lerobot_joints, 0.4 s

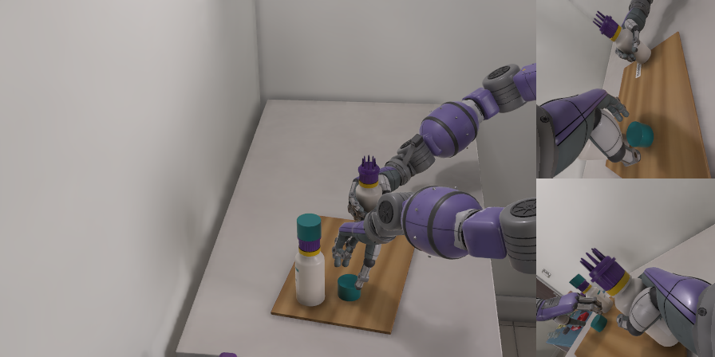R joints 85 36 -85 86 7 10 135, 552 53 81, -16 96 -24, 99 16 0, 12, tips 15 30 122, 21 63 123, 5 51 123, -12 58 118. L joints 116 66 -107 107 68 -33 -7, 549 251 64, 26 21 -94, -60 80 1, 63, tips 15 -8 124, 24 -85 125, 6 -86 126, -10 -40 66. Torso joints 399. Base. Camera 283 1551 1063, 27 -82 -51, -96 -29 -4
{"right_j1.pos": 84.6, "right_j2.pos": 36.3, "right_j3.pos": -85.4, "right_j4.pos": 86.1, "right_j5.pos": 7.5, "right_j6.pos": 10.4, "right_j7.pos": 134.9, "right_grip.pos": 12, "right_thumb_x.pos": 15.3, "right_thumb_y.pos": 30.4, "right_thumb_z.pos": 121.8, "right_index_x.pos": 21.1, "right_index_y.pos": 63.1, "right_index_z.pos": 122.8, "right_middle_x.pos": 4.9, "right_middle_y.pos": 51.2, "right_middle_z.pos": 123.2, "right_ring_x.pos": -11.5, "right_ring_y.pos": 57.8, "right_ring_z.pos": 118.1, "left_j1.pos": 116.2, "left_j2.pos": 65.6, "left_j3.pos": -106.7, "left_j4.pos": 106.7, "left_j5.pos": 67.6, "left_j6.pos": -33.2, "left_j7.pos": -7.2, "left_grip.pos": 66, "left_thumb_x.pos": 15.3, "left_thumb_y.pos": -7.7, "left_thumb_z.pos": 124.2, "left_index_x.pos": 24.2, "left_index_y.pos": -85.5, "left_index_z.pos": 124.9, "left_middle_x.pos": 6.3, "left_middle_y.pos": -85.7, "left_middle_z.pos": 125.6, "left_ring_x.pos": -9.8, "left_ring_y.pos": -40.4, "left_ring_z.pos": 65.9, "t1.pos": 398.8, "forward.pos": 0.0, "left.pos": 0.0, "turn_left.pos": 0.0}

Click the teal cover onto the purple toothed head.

{"right_j1.pos": 84.6, "right_j2.pos": 36.3, "right_j3.pos": -85.5, "right_j4.pos": 86.1, "right_j5.pos": 7.5, "right_j6.pos": 10.4, "right_j7.pos": 134.9, "right_grip.pos": 0, "right_thumb_x.pos": 17.6, "right_thumb_y.pos": 56.5, "right_thumb_z.pos": 112.7, "right_index_x.pos": 20.6, "right_index_y.pos": 54.0, "right_index_z.pos": 120.8, "right_middle_x.pos": 4.9, "right_middle_y.pos": 47.2, "right_middle_z.pos": 121.6, "right_ring_x.pos": -11.3, "right_ring_y.pos": 55.1, "right_ring_z.pos": 117.2, "left_j1.pos": 115.4, "left_j2.pos": 65.5, "left_j3.pos": -106.7, "left_j4.pos": 106.5, "left_j5.pos": 66.0, "left_j6.pos": -32.4, "left_j7.pos": -6.3, "left_grip.pos": 66, "left_thumb_x.pos": 15.2, "left_thumb_y.pos": -7.8, "left_thumb_z.pos": 124.3, "left_index_x.pos": 24.1, "left_index_y.pos": -86.1, "left_index_z.pos": 125.3, "left_middle_x.pos": 6.0, "left_middle_y.pos": -85.9, "left_middle_z.pos": 125.3, "left_ring_x.pos": -9.8, "left_ring_y.pos": -40.2, "left_ring_z.pos": 65.3, "t1.pos": 398.8, "forward.pos": 0.0, "left.pos": 0.1, "turn_left.pos": 0.0}
